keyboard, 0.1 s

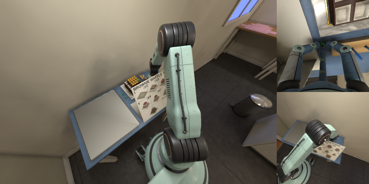R 120 661 563, 0 100 -1, 8 1 100, 21, tips 0 -18 146, 16 9 147, -16 9 147. Base. Camera 700, 0 80 60, 100 0 0

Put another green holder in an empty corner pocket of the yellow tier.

> f4 x1
